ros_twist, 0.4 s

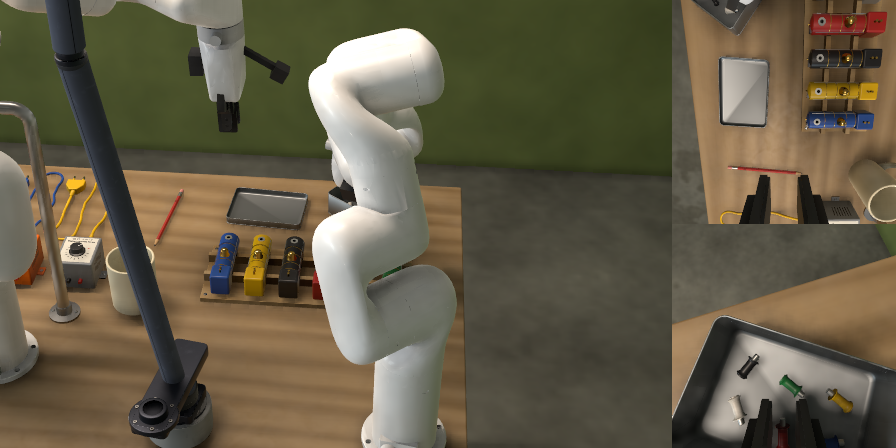R 572 -155 50, 43 -6 -90, -14 -99 0, 17. L 460 67 259, -1 -4 -100, -98 -18 2, 19. Camera -1059 -501 1265, 77 19 -61, 25 -97 1

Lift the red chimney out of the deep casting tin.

right_twist: {linear: {x: 0.000, y: 0.002, z: -0.007}, angular: {x: 0.00, y: 0.00, z: 0.00}}
right_gripper: {position: 0.017}
left_twist: {linear: {x: 0.000, y: 0.000, z: 0.000}, angular: {x: 0.00, y: 0.00, z: 0.00}}
left_gripper: {position: 0.019}
